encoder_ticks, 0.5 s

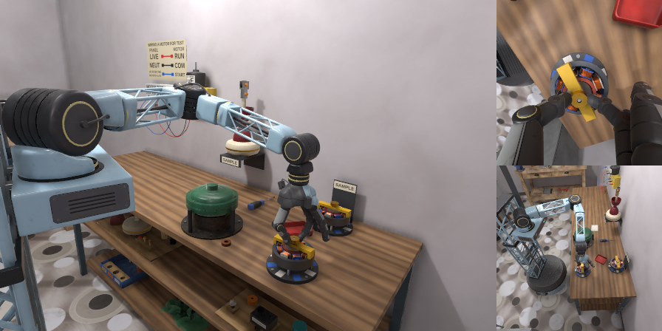R joints -37 88 -78 115 -87 -78 117, 623 -166 111, 0 -1 -100, 97 -24 0, 23, tips 0 -24 175, 30 103 173, 0 22 177, -30 95 176. Torso joints 637. Base. Camera 13 -741 583, 57 77 -29, 81 -59 3
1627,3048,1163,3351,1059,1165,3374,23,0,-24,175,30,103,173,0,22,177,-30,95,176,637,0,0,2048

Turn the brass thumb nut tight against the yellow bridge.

1627,3046,1162,3353,1057,1165,3383,11,0,-25,175,30,104,173,0,21,177,-30,95,176,637,0,0,2048
